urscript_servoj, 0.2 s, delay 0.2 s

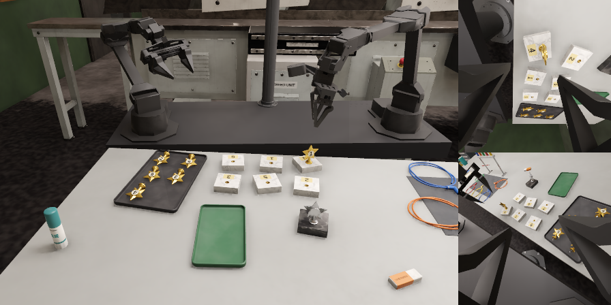R joints 36 -57 139 8 43 176, 248 -312 255, 62 56 -55, 63 -77 -8, 66. L joints 54 18 79 4 72 -47, 337 67 146, 7 -21 -98, 98 -16 11, 66. Camera 1206 -180 526, -87 0 -49, 1 100 0
servoj([0.6205, -1.0008, 2.4179, 0.1399, 0.7480, 3.0714]) # right
rq_move(0) # right
servoj([0.9417, 0.3075, 1.3729, 0.0669, 1.2484, -0.8189]) # left
rq_move(0) # left

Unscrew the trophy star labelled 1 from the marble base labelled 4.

servoj([0.9418, 0.4328, 1.2345, 0.0257, 1.3572, -1.3536]) # left
